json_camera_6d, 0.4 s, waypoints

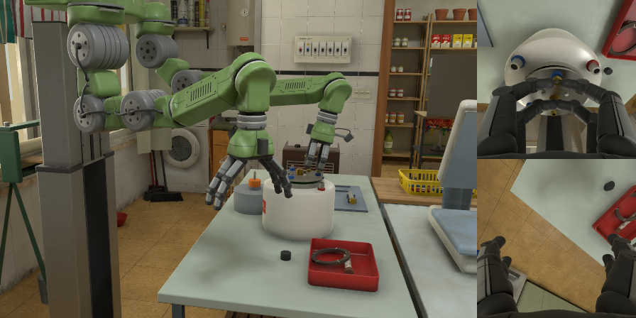R 24 83 909, -1 98 22, 87 -10 49, 126, tips 19 -85 140, 18 85 140, -18 85 140, -18 -85 140. L 224 33 1318, -24 95 19, -11 17 -98, 7, tips 19 12 130, 18 -11 131, -18 -5 131, -18 6 130. Base. Camera 503, 1 -98 -21
{"right": {"position": [0.024, 0.083, 0.909], "rotation": [-0.498, -0.197, 0.844, 0.867, -0.098, 0.488], "gripper": 0.126, "thumb": [0.019, -0.085, 0.140], "index": [0.018, 0.085, 0.140], "middle": [-0.018, 0.085, 0.140], "ring": [-0.018, -0.085, 0.140]}, "left": {"position": [0.224, 0.033, 1.318], "rotation": [0.964, 0.257, -0.063, -0.109, 0.167, -0.980], "gripper": 0.007, "thumb": [0.019, 0.012, 0.130], "index": [0.018, -0.011, 0.131], "middle": [-0.018, -0.005, 0.131], "ring": [-0.018, 0.006, 0.130]}, "base": [0.000, 0.000, 0.000]}

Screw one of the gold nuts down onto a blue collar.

{"right": {"position": [0.025, 0.083, 0.909], "rotation": [-0.498, -0.198, 0.844, 0.867, -0.098, 0.488], "gripper": 0.126, "thumb": [0.019, -0.085, 0.140], "index": [0.018, 0.085, 0.140], "middle": [-0.018, 0.085, 0.140], "ring": [-0.018, -0.085, 0.140]}, "left": {"position": [0.230, 0.032, 1.329], "rotation": [0.641, 0.391, -0.661, -0.743, 0.098, -0.662], "gripper": 0.000, "thumb": [0.019, 0.007, 0.128], "index": [0.018, -0.005, 0.127], "middle": [-0.018, 0.001, 0.127], "ring": [-0.018, 0.000, 0.127]}, "base": [0.000, 0.000, 0.000]}
